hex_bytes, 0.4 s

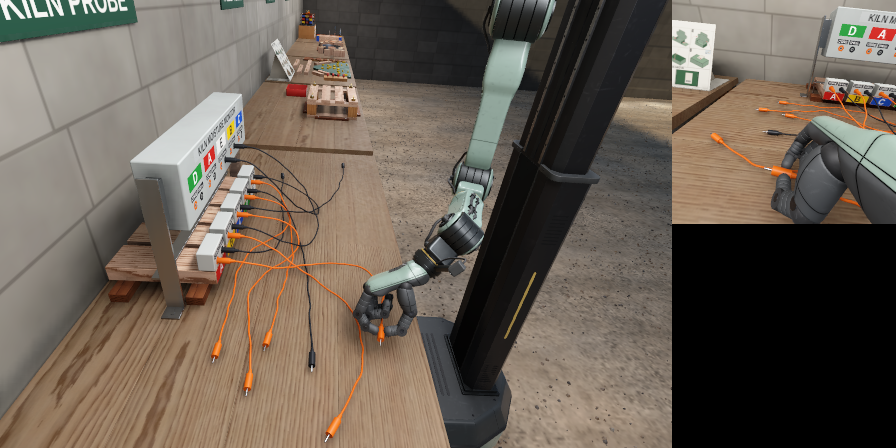R 126 579 505, -10 88 -47, -98 1 22, 0, tips 22 41 128, 24 68 131, 8 53 77, -13 50 69. Base. Camera 622, 3 53 85, 100 -6 0

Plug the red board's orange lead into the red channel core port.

831AE460F66C7CFAF4FEF81683B7E88157D07DE800800800800800800800800800
